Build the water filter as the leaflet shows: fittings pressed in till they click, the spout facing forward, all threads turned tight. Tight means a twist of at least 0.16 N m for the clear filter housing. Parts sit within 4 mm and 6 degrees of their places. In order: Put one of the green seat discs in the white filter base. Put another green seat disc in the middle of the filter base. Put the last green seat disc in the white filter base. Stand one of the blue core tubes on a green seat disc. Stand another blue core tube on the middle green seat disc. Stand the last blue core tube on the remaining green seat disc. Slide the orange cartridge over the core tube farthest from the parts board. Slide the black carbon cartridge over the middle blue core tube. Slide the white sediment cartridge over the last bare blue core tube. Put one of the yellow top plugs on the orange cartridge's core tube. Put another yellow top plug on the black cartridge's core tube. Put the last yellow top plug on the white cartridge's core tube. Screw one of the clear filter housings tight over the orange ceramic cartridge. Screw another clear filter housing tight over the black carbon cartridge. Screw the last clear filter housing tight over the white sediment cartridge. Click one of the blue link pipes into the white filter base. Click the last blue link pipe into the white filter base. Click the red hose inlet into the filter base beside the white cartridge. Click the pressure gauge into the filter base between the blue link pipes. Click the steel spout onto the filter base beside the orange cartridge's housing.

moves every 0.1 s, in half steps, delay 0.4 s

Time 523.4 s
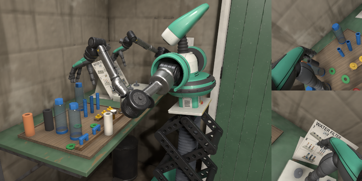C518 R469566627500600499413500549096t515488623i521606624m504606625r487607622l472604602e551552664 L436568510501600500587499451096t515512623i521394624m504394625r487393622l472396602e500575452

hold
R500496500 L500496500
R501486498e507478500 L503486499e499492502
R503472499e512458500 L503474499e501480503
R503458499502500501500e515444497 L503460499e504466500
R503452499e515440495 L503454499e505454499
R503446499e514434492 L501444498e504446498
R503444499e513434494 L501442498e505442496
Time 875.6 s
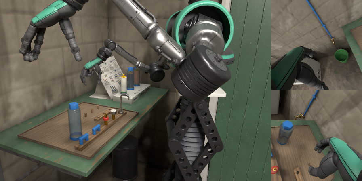C518 R441572520501600501404501472052t515513624i524580625m507581626r490540566l478539559e527564560 L450519388501600500600499492096t515512623i521394624m504394625r487393622l472396602e535523363

R466514408497472501500e443448490
R471524423497476501500e459462478
R479528448496484502500e481484477
R489526471496492502500
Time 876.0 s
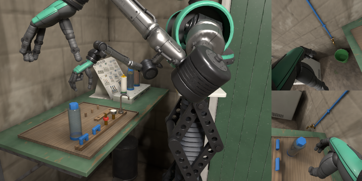C518 R434573498501600501413501450052t515513624i524580625m507581626r490540566l478539559e514556556 L450519388501600500600499492096t515512623i521394624m504394625r487393622l472396602e535523363

R497516489497496501500
R499506497
hold
hold
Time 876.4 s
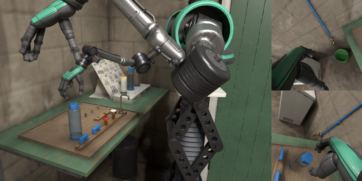C518 R428578484501600500421501438052t515513624i524580625m507581626r490540566l478539559e508551551 L449519388501600500600499492096t515512623i521394624m504394625r487393622l472396602e535523363

R506508501
R512520500
R509528501
R502530501t500503500i500497500m500497500
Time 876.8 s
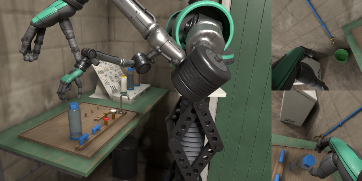C518 R428579484501600499422500437052t515513624i524580625m507581626r490540566l478539559e508551551 L450519388501600500600499492096t515512623i521394624m504394625r487393622l472396602e535523363

R500526500t500505500i500495500m500494500
R501518498i500495500
R500508500t500504500i500495500m500494500
Rt500504500i500495500m500494500
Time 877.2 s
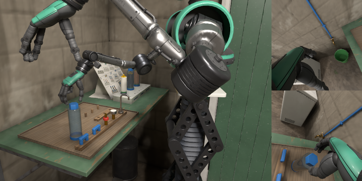C518 R429584484501600499422500437052t515514624i524580625m507580626r490540566l478539559e510553552 L450519388501600500600499492096t515512623i521394624m504394625r487393622l472396602e535523363

R502500501i500495500m500494500
Rt499503500i500495500m500494500
Rt499500500i500495500m500499499
Rt500499500i500494500
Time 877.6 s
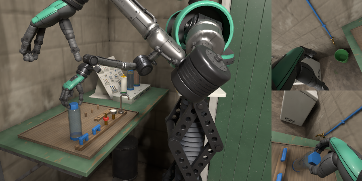C518 R429587483501600499422500437040t516519624i524574625m507573626r490540566l478539559e511554551 L450519388501600500600499492096t515512623i521394624m504394625r487393622l472396602e535523363

Rt501508499i499497499m500495498
Rt502517497i499495498m499491498r500500497l501500498
Rt502524494i499492497m499489497
Rr500500497l501501497
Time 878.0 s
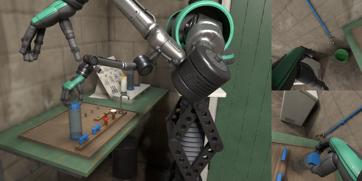C518 R429587483501600499422500437035t515519624i524569626m507569625r490540566l478539559e511554551 L450519388501600500600499492096t515512623i521394624m504394625r487393622l472396602e535523363

Ri499489497m500489496r500500497l501500497
R499500502m500488496r500500497
Rt501521495r500500497l500500498
Rr500500497l500500498
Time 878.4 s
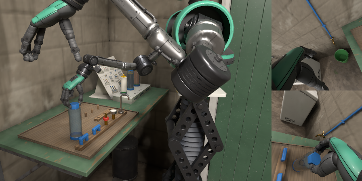C518 R429587484501600499422500437032t515521624i524569625m506568625r490540564l479539558e511554551 L450519388501600500600499492096t515512623i521394624m504394625r487393622l472396602e535523363

hold
Rr500501498l500501498
R500494500
R500486500
R502470508r499501499l500501499
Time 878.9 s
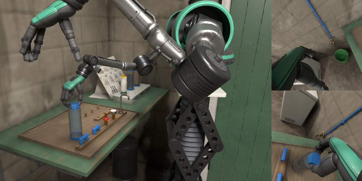C518 R429587484501600499422500437032t515521624i524568625m507568625r490540559l479539554e511554551 L450519388501600500600499492096t515512623i521394624m504394625r487393622l472396602e535523363

R509458524
R516450549500502500500
R523450571i499490498r500501499l500501499
R529454589
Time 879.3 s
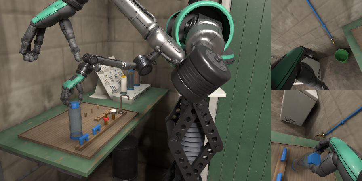C518 R429584484501600499422500437032t515521624i524568625m507568625r490541558l479541552e511553552 L450519388501600500600499492096t515512623i521394624m504394625r487393622l472396602e535523363

R533462598
R534468601
R534468601
R534468601501502498500
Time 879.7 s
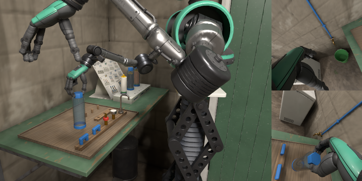C518 R434574497500600499422500438032t515521624i524568625m507568625r490542556l478542551e514553563 L450519388501600501600499492096t515512623i521394624m504394625r487393622l472396602e535523363

R534468601
R534470601
R534470601
R534470601
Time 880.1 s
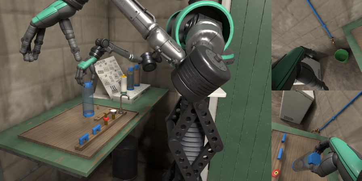C518 R441568518500600500421500438032t515521624i524568625m507568625r490542556l478542551e522552578 L450519388501600501600499492096t515512623i521394624m504394625r487393622l472396602e535523363

R534468601
R534468601
R533470603500502500500
R533470603
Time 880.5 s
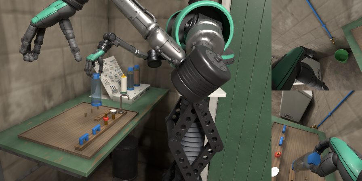C518 R449561538500600500421500438032t515521624i524568625m507568625r490542556l478542551e533548590 L450519388501600501600499492096t515512623i521394624m504394625r487393622l472396602e535523363

R534468601
R534468601
R531470602
R531470602501502498500
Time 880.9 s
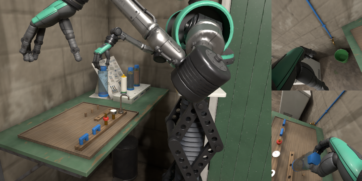C518 R456555558500600500421500439032t515521624i524568625m507568625r490542556l478542551e544542601 L450519388501600501600499492096t515512623i521394624m504394625r487393622l472396602e535523363

R533468603
R534468604
R533470603
R534470601
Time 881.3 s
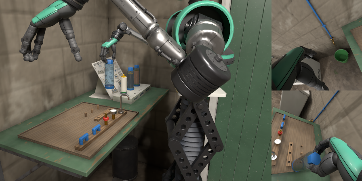C518 R462548578500600500421500439032t515521624i524568625m507568625r490542556l478542551e554536606 L450519388501600501600499492096t515512623i521394624m504394625r487393622l472396602e535523363

R534470601501502498500
R533470603
R533472603
R533478598
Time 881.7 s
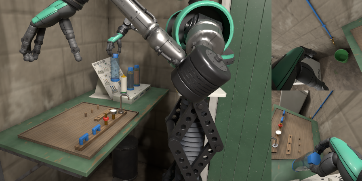C518 R469542599500600500421500439032t515521624i524568625m507568625r490542556l478542551e559533608 L450519388501600501600499492096t515512623i521394624m504394625r487393622l472396602e535523363

R530492592
R524504574500502500500
R516514549
R508514526
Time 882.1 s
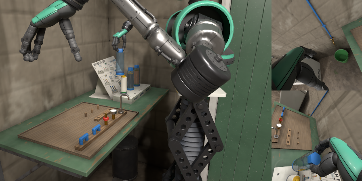C518 R475536619500600500420500439032t515521624i524568625m507568625r490542556l478542551e560529610 L450519388501600500600499492096t515512623i521394624m504394625r487393622l472396602e535523363

R504506509501500498500
hold
hold
R500500500
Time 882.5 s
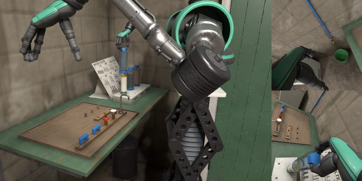C518 R479537630499600500420500440032t515521624i524568625m507568625r490542556l478542551e560527610 L450519388501600500600499492096t515512623i521394624m504394625r487393622l472396602e535523363

R498504499
R497510498501500498500
R495516497
R497520498503500499500
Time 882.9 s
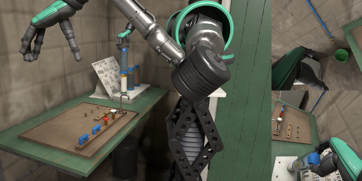C518 R479538631500600500420500440032t515521624i524568625m507568625r490542556l478542551e560527610 L450519388501600500600499492096t515512623i521394624m504394625r487393622l472396602e535523363

R498524499
R500526500
R500536500
R500550500
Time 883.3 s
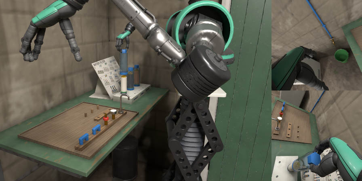C518 R478541630501600501420501440032t515521624i524568625m507568625r490542556l478542551e560528610 L450519388501600500600499492096t515512623i521394624m504394625r487393622l472396602e535523363

R500562500
R500568500
R500574500
R500576500
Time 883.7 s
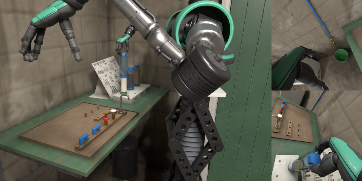C518 R478549630501600501420502440032t515521624i524568625m507568625r490542556l478542551e561532608 L450519388501600500600499492096t515512623i521394624m504394625r487393622l472396602e535523363

R501570498
R501560498
R500548500
R500534500
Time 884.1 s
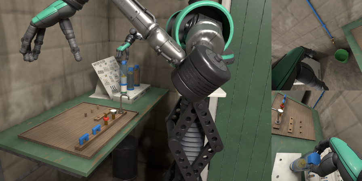C518 R477564631501600501420501440032t515521624i524568625m507568625r490542556l478542551e562539605 L450519388501600500600499492096t515512623i521394624m504394625r487393622l472396602e535523363

R500520500t502522494i498490497m499488495r500501499
hold
hold
hold
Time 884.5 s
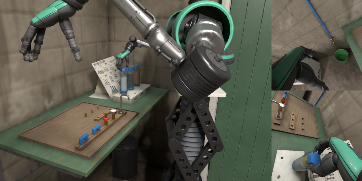C518 R477574631500600501420501440032t515521624i524568625m507568625r490542556l478542551e563542603 L450519388501600500600499492096t515512623i521394624m504394625r487393622l472396602e535523363

hold
R501502503500538500500
R500502504500578500500
R502502504500596500500
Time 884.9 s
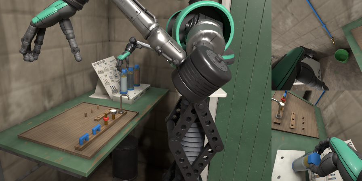C518 R477575630500600501420501440032t516521624i523568625m506568625r490543556l478542551e563543603 L450519388501600500600499492096t515512623i521394624m504394625r487393622l472396602e535523363

R502502504499598502500
R502502504499598502500
R503502502500598500500
R502502501500598500500
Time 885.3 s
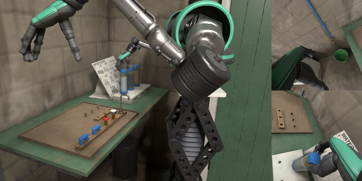C518 R477575630501600501402501478032t516521624i523568625m506568625r490543556l478542551e570548599 L450519388501600500600499492096t515512623i521394624m504394625r487393622l472396602e535523363

R503502499502600501500t500521495i499490498
R503502499502600501500
R501502498500598500500
R501502498500598500500
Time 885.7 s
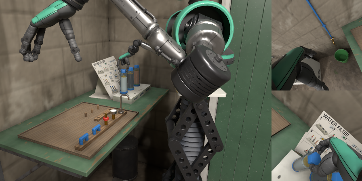C518 R477575631500600500411500546032t516522624i523569625m506568625r490543556l478542551e575554592 L450519388501600500600499492096t515512623i521394624m504394625r487393622l472396602e535523363

R501504498501592498500t501516497i499492498m500490497
R499502497501558498500t501505499i500497499m500497499
Rt501500500i500501500m500501500
Rt501499500i500502500m500501500
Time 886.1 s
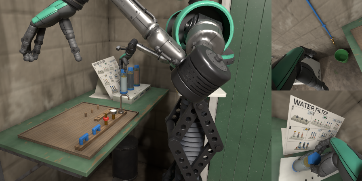C518 R477575631498600501462498593032t515522624i524569625m506568625r490543556l478542551e566559588 L450519388501600500600499492096t515512623i521394624m504394625r487393622l472396602e535523363

R501502498500492500500t501498500i500502500m500501500
R501502498500458500500t501498500i500502500m500501500
R503502499498420499500t500495500i500507500m500506500r500499502l500499501
R502498501500400500500t500497500i500507500m500507500l500500503
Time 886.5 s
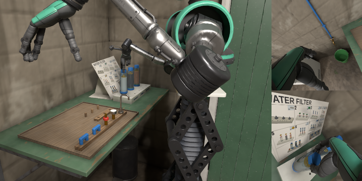C518 R478575631498600502487498599034t514521624i524570625m506570625r490543556l478542551e560560587 L450519388501600500600499492096t515512623i521394624m504394625r487393622l472396602e535523363

R502496501500396500500i500504500m500505500r500500505l500499504
R502496501499396502500r500499504l501497504
R501498503499396502500r500499507l501498505
R501498503499398502500l500500503
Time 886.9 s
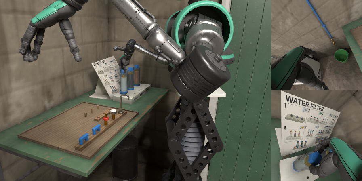C518 R477576630499600501443499582044t515517624i524577626m506576625r490542557l478541552e570558589 L449519388501600500600499492096t515512623i521394624m504394625r487393622l472396602e535523363

R499498502499398502500r500499504l500500503
R499498502499396502500r500500502
R499496502499396502500t500502500i500497500m500497500
R499496502499396502500t500505500i500495500m500495500l501500501
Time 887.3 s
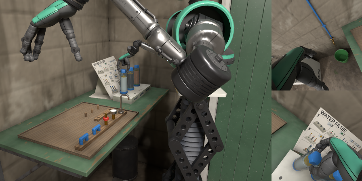C518 R478576630500600500405500531046t515516624i524578626m506578625r490541563l478539557e576554593 L450518388501600500600499492096t515512623i521394624m504394625r487393622l472396602e535523363

R497496501499402502500i500495500m500495500
R499496502499438502500t500504500i500495500m500495500
R502496501497476501500t500503500i500495500m500495500
Rt500503500i500499500m500495500
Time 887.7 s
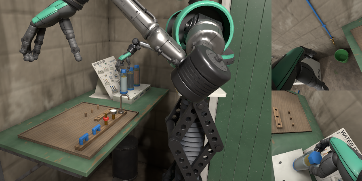C518 R478576631501600501413501451042t515518624i524575626m506575625r490540566l478539559e567542603 L450518388501600500600499492096t515512623i521394624m504394625r487393622l472396602e535523363

R503500502500506500500t500499500i500498499m500499499
R503500502500542500500t501508499i499494499m500496499r500500499l500500499
R502500501500580500500t501516497i499490498m500492497r500500497l500500497
R503500502500600500500t502521495i499489498m499489497e571550463
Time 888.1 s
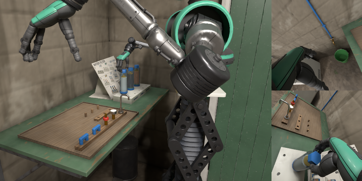C518 R478576631500600500430500429035t515521624i524572626m506570626r490541566l479539560e561538606 L449519388501600500600499492096t515512623i521394624m504394625r487393622l472396602e535523363

R504500500500606500500t502519495m499489496r500500497
R503500499500606500500t502520495i498488497m499487496r500500497l501501498
R500500500502604501500i498487497l501501498
R500500500502604501500r500500497l501501498
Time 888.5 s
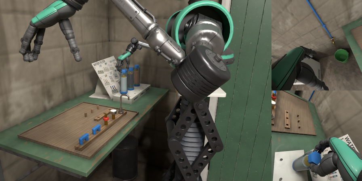C518 R478576631500600500406500467032t515524624i524571625m507571625r490541564l479539557e571545601 L450519388501600500600499492096t515512623i521394624m504394625r487393622l472396602e535523363

R500500500500604500500r500500497l500500498
R500500500500604500500
R498500499500604500500r500501497l500500498
R498500499501604498500
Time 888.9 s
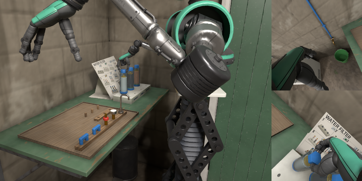C518 R477576630499600500409499540032t515524624i524570625m506570625r490541561l479540555e578552594 L450519388501600500600499492096t515512623i521394624m504394625r487393622l472396602e535523363

R498498499501598498500t502516496i499491498m500491497
R498498499501562498500t501506499i500497499m500497499r500499501
Rt501500500i500501500m500501500l500500501
R500498500500500500500t501499500i500502500m500501500
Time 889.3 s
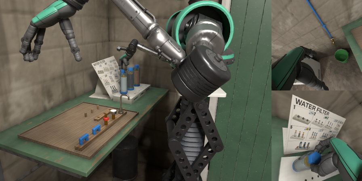C518 R478576631498600501461499592032t514523624i524570625m506570625r491541557l479540553e568557591 L450519388501600500600499492096t515512623i521394624m504394625r487393622l472396602e535523363

R500498500500490500500t501499500i500503500m500502500
R500500500500458500500t501498500i500503500m500502500
R500500500498420499500t501495500i500505500m500506500r500500501l500500501
R502500501500400500500r500500503l501499502
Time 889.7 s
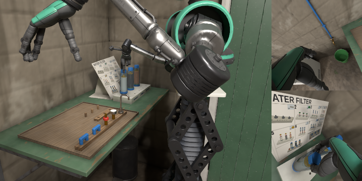C518 R478576631498600502487498599035t514521624i524571625m506571626r491540558l479540553e562558590 L450519388501600500600499492096t515512623i521394624m504394625r487393622l472396602e535523363

R503498502500394500500i500503500r500499504l501498503
R503498502500394500500t500499500l501498503
R502498501499394502500l500500502
R499500502499396502500r500500502l500500502
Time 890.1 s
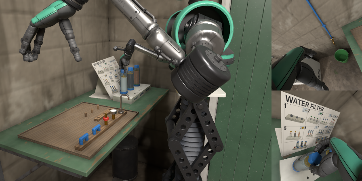C518 R477576630499600501443499582044t515517624i524576625m506577626r491540560l479540554e572556592 L449519388501600500600499492096t515512623i521394624m504394625r487393622l472396602e535523363

R499498502499396502500
R499498502499396502500l500500502
R499498502498394503500t500503500i500497500m500496500r499501502
R499498502499394502500t500505500i500495500m500494500
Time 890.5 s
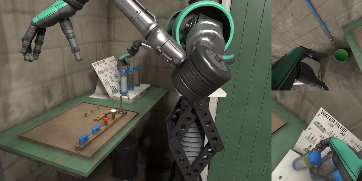C518 R478576630501600500402500521046t515516624i524577625m506578626r491539563l479539557e578549597 L450518388501600500600499492096t515512623i521394624m504394625r487393622l472396602e535523363

R498498499497402501500t500505500i500495500
R500496500497436501500t500505500i500495500m500494500
Rt500504500i500495500m500494500
R502500501t500504500i500499500m500494500
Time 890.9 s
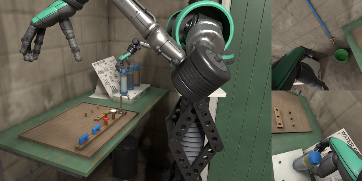C518 R478576631500600501414501449041t515518624i524575625m506575626r490540565l479539559e568540604 L450519388501600500600499492096t515512623i521394624m504394625r487393622l472396602e535523363

Rt500504499i499497499m500497498
Rt501512497i499493498m500494497r500500498l500501498
R502500501500506500500t502520495i499489498m500490496r500500497l501500497
R502500501500542500500t502521494i499488497m500489496l501500497
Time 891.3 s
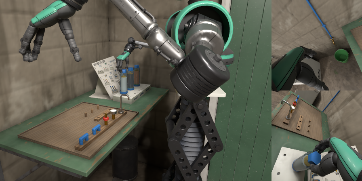C518 R478576631500600500432500427035t515521625i524572626m506570626r490540566l479539559e562536607 L449519388501600500600499492096t515512623i521394624m504394625r487393622l472396602e535523363

R502500501500580500500i499487497m500488496r500500497l501501497e565540476
R504500500500602500500r500500497l501500498
R504498500500606500500l500500498
R502500501500606500500r500501497l500500498e549538464
